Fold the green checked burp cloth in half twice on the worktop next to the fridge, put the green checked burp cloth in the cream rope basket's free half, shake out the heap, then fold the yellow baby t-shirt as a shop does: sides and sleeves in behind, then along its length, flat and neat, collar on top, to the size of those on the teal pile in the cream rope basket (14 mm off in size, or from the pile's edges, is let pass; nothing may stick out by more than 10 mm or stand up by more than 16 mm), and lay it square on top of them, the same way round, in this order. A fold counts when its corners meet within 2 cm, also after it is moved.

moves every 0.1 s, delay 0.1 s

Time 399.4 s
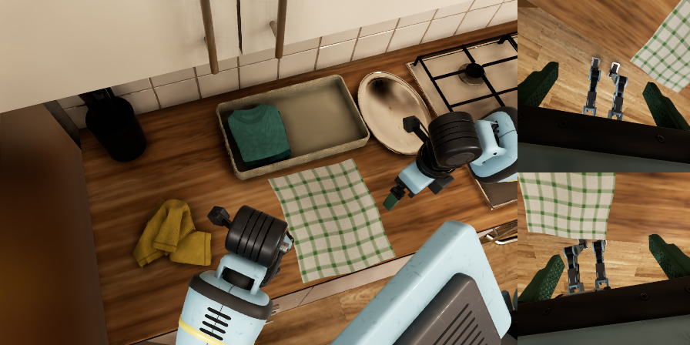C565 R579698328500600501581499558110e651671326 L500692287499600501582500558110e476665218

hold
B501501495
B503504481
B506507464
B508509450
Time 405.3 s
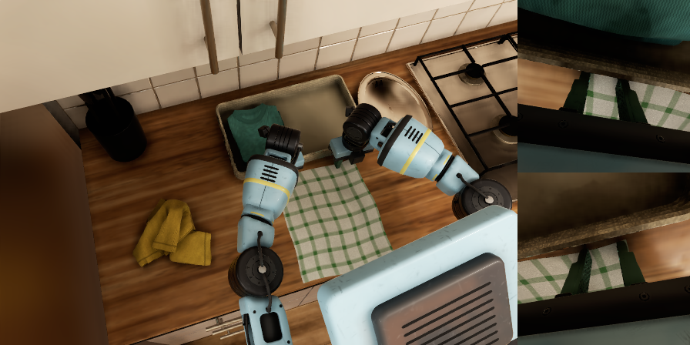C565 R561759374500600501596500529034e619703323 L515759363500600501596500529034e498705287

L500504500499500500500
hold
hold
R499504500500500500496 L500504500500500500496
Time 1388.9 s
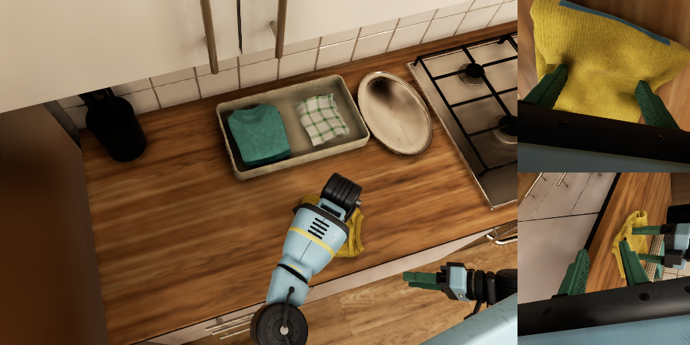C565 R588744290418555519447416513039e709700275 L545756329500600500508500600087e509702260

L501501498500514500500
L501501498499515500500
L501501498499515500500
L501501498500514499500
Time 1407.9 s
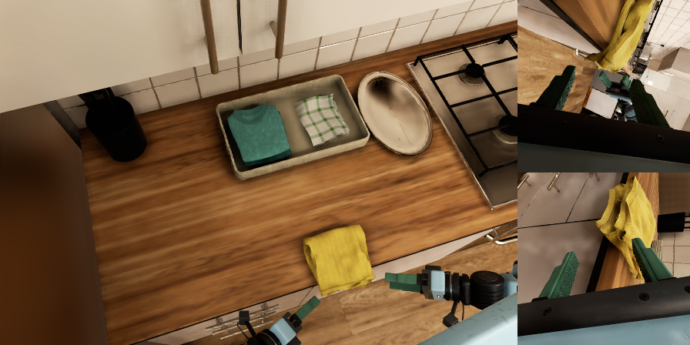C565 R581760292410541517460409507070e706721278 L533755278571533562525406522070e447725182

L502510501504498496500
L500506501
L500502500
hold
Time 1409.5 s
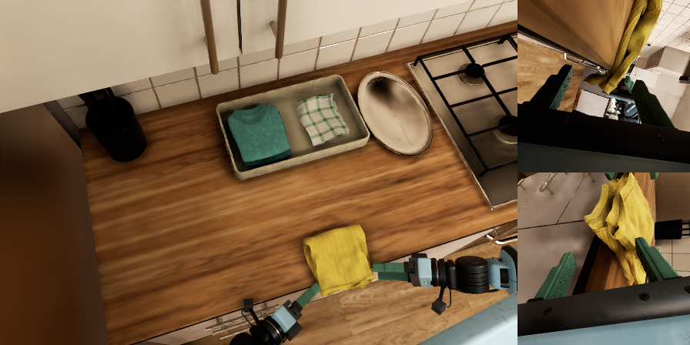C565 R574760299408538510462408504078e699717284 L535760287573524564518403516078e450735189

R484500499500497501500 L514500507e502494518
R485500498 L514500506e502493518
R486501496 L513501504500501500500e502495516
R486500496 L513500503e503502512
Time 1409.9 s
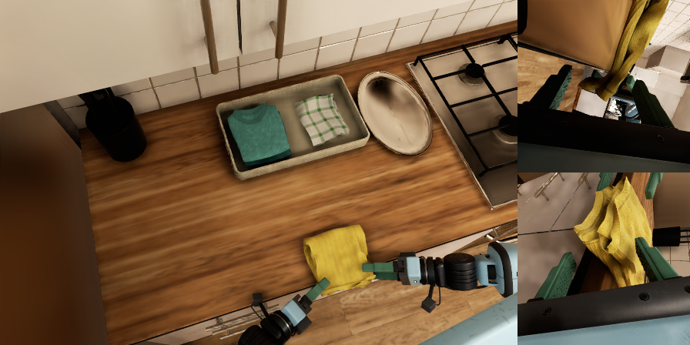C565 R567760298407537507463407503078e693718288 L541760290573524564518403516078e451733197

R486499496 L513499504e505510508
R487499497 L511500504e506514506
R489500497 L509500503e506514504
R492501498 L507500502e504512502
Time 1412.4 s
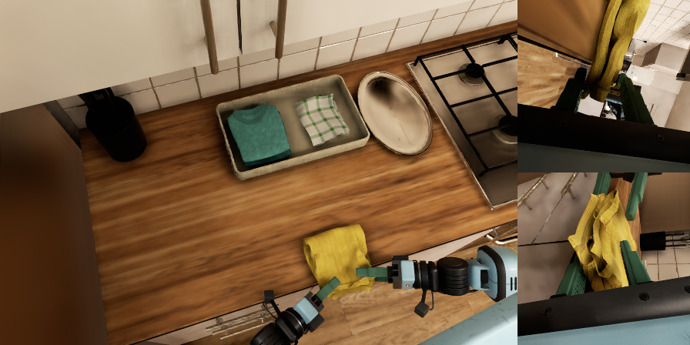C565 R561755295404529507471404502042e690727288 L548756291574521564516402514044e453739200

hold
L500500500500500500497
hold
hold
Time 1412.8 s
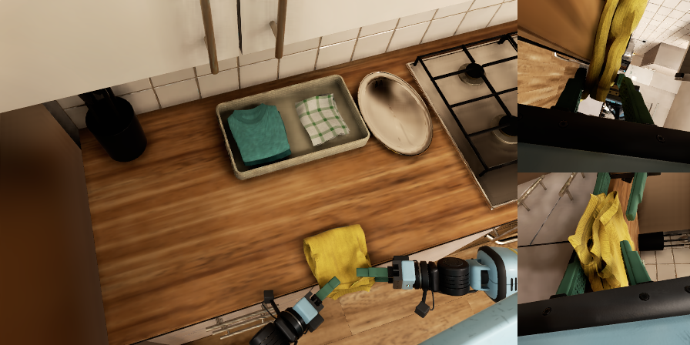C565 R561755295404527506473404502042e691728288 L548755291574521564515402514041e453739200

hold
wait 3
R501500500501501500495 L500501500501500500496
R501501501501501500492 L499501501501501500492
R501502500500500500495e503507497 L499502501500501500493
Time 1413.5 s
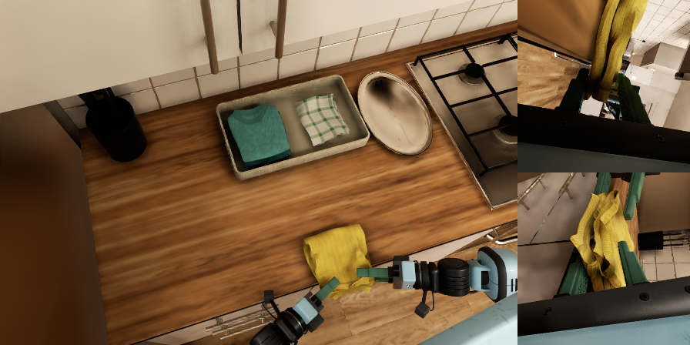C565 R562755295404527507473404502034e691728288 L548755291574520564515402513033e453739200

R501502500500500500493e502507497 L499502500500500500494
R501503500 L500503499
R501502500500500500495 L499502499500500500494
R501503500 L499502500
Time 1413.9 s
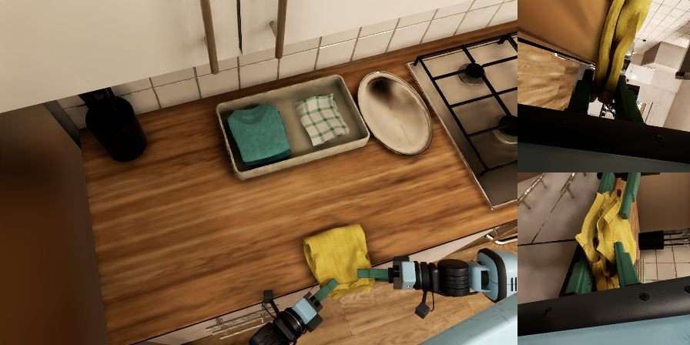C565 R562756295404527508473404502022e691731287 L547756291574520564515402513022e453738200

R501503500500500500495 L500503500500500500495
R501502500 L500503500
R501502500500500500496 L499502500500500500496
R501502500 L499502500
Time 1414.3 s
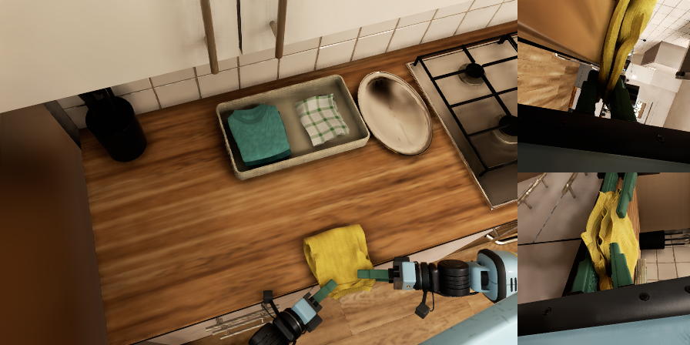C565 R562757295404527508473404502013e692731286 L547757291574520564515402513012e453738200

R500502500500500500494 L500502499500500500495
R500502500 L500502499
R501503500500500500497 L499502500500500500497
R501502500
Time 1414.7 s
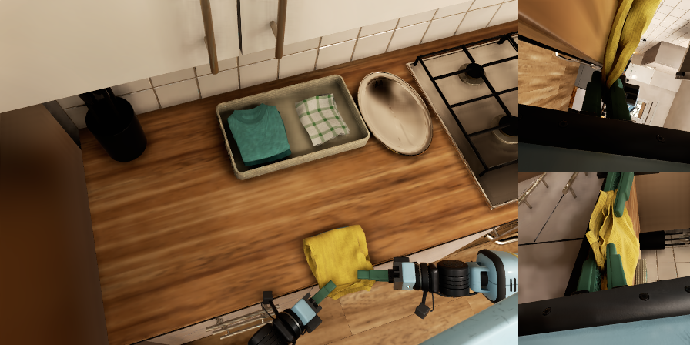C565 R562757295404527507473404501008e692732286 L547758290575520564515402513006e453738200

R501502500499500499497 L500501500
hold
L500500500500500500497
hold
hold
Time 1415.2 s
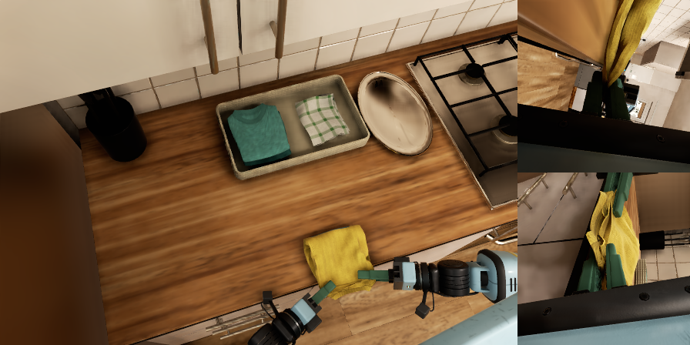C565 R563757295404527507473404502008e692732286 L547758291575520564515402513006e453738200

hold
Re501505498
hold
Re501512495
Re501517493
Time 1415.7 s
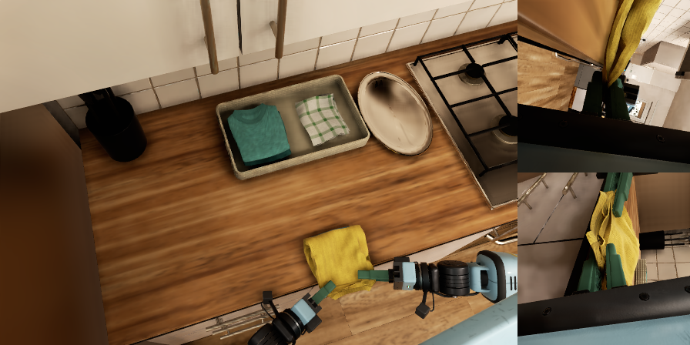C565 R563757295404527507473404502008e692733286 L547758291575520564515402513006e453738200

Re501517493
Re500516493 L500501500
R500503499e500518492
R500502500499500499500e498515494 L500499500498500500500
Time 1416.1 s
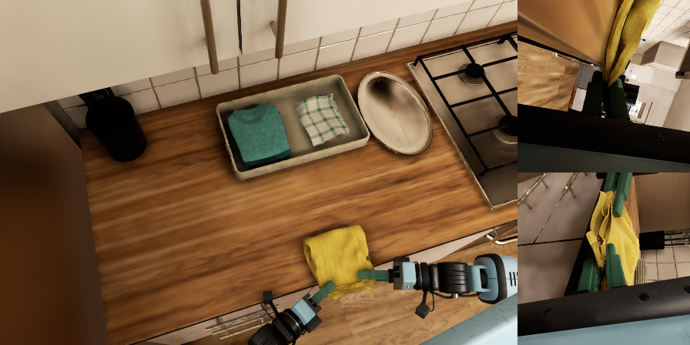C565 R563757295404527507473404502008e692740283 L547758291575520564515402512006e453738200

R500498500496500499500 L500496500495499500500
R500494500493500499500 L499492501493499499500e498491504
R500490501490501499497 L499488502490500497500e496482507
R500488502488501499500 L499485503488500496500e497482508
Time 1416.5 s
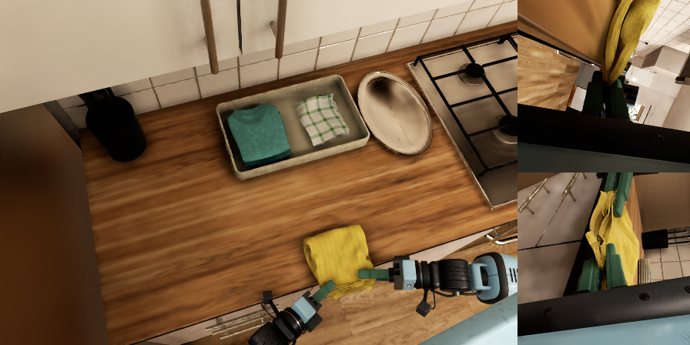C565 R563756296404528506472404509007e692743282 L547756291574524563514403521006e452736201

R499486503488500500500 L500486503487500497500e498485508
R499487503488500500500 L499487503487500497500e499488507
R499487504487501499500 L499487503488499495500e500490506
R499487504487501498500 L499487504488499495500
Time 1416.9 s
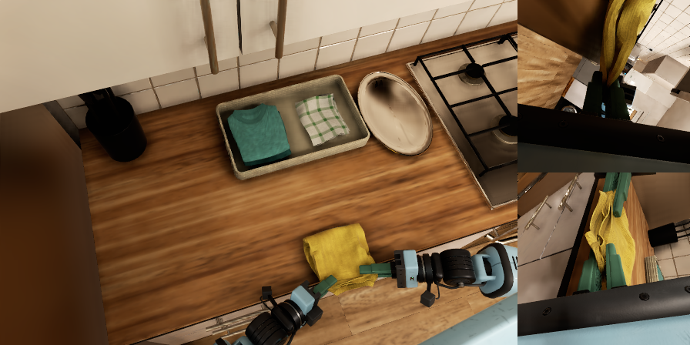C565 R562750297404530501472408526007e691738284 L546749292576531557508408539006e451730204

R499488504487501497500 L499488505488499495500
R498488505487501497500 L499488505488499495500
R498488506487501498500 L498489505488499495500
R498488507487501498500 L498488506488499494500
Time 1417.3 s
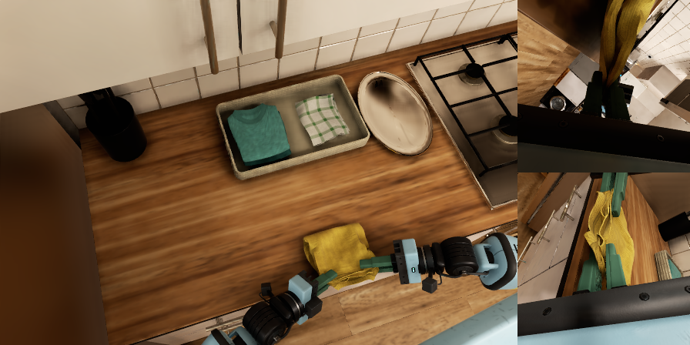C565 R562745299406533496468416544007e689735286 L546744294578535552501417555006e452727207

R498489507487501498500 L498488507488499494500
R498489507487501498500 L498489507488499495500
R498489508487502498500 L498490508488499495500
R498489509487502498500 L497489509488499495500
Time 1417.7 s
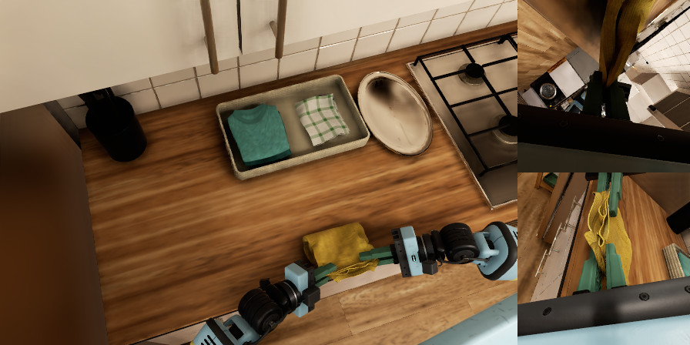C565 R561740302407535490467427560007e687733288 L545739297580538547494428569006e453725210

R497489509487502497500 L497489509488498495500
R497489510487502497500 L497490510488498495500
R497489511487502498500 L497490511488498495500
R497489511487502498500 L497489511488498495500
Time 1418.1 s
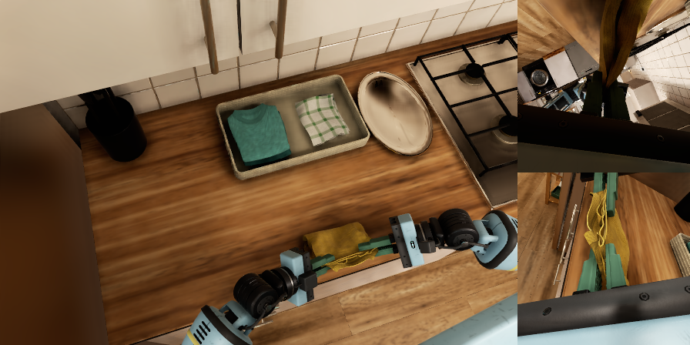C565 R559735306408536486466442574007e683731291 L544734301582540541487443581006e454723215

R497490511487502498500 L497489511488498495500
R497489512487502497500 L497489512488498495500
R497489513487502497500 L496489513488498495500e506491513
R497488514487502497500 L496489513488498496500
